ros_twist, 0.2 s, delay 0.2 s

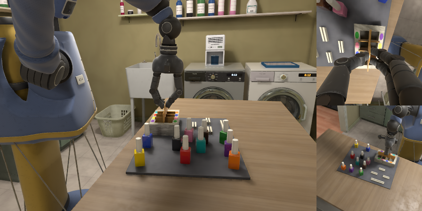R 546 -333 104, -8 0 -100, -98 16 8, 0, tips 0 -10 176, 15 10 178, -15 10 178. Base. Camera 506 -1176 348, 1 96 -29, 100 -2 -3

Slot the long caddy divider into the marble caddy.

twist: {linear: {x: -0.002, y: 0.000, z: -0.014}, angular: {x: 0.00, y: 0.00, z: 0.00}}
gripper: {position: 0.000}
thumb: {thumb_x: 0.000, thumb_y: 0.000, thumb_z: 0.000}
index: {index_x: 0.000, index_y: 0.000, index_z: 0.000}
middle: {middle_x: 0.000, middle_y: 0.000, middle_z: 0.000}
cmd_vel: {linear: {x: 0.000, y: 0.000}, angular: {z: 0.00}}
